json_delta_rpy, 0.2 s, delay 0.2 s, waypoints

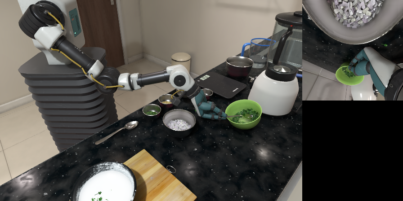R 713 -321 46, 91 -38 -14, -6 21 -98, 0, tips 16 41 124, 17 52 125, 6 45 63, -10 43 55, -22 41 51. Camera 504 -908 544, -9 81 -58, 100 7 -5

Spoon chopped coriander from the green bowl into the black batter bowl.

{"arm": {"position": {"x": 2.3, "y": -0.5, "z": 13.8}, "rotation": {"roll": -0.8, "pitch": -12.0, "yaw": -0.2}, "thumb": {"thumb_x": 4.2, "thumb_y": 21.0, "thumb_z": -9.0}, "index": {"index_x": 3.5, "index_y": -21.4, "index_z": -10.1}, "middle": {"middle_x": 0.0, "middle_y": 0.0, "middle_z": 0.5}, "ring": {"ring_x": -0.2, "ring_y": -0.2, "ring_z": 0.0}, "little": {"little_x": 0.4, "little_y": -0.4, "little_z": 0.4}}}
